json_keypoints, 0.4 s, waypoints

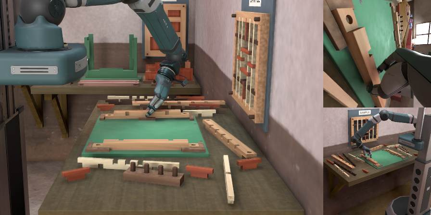R 328 371 35, -56 5 -82, 2 -100 -7, 14, tips 14 26 124, 15 65 124, 7 45 63. Base. Camera 336 -1197 413, 2 97 -22, 100 -2 1
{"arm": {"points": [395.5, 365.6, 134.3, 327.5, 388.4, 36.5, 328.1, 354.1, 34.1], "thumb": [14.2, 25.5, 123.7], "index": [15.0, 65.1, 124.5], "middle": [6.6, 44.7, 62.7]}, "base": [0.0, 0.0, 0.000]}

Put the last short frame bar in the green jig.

{"arm": {"points": [404.7, 363.6, 132.5, 337.9, 380.9, 33.8, 337.9, 360.9, 32.3], "thumb": [15.2, 29.7, 122.6], "index": [16.0, 61.4, 123.5], "middle": [6.6, 44.8, 62.7]}, "base": [-0.1, 0.0, 0.001]}
